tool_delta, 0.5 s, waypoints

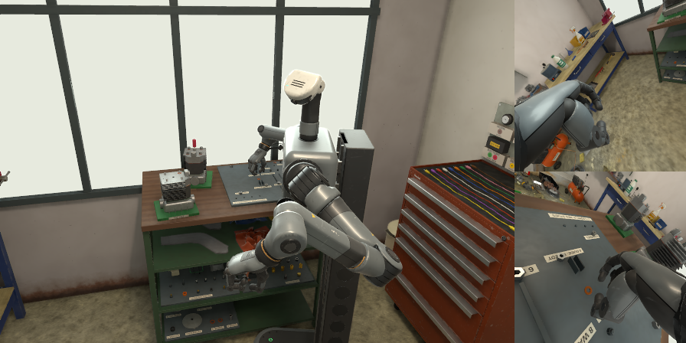R 17 917 1907, 0 100 1, -76 1 -65, 11, tips 17 27 108, 26 66 109, 6 43 75, -13 40 67. L -19 672 740, 0 100 0, 97 0 -25, 10, tips 18 -28 107, 26 -65 109, 6 -44 75, -13 -40 67. Camera 957, 1 43 90, 100 -2 0

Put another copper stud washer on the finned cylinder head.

R501497505501500500501t500500500i500499500m500500500r500500500 L499500500500500500501t500500500i500500500m500500500r500500500
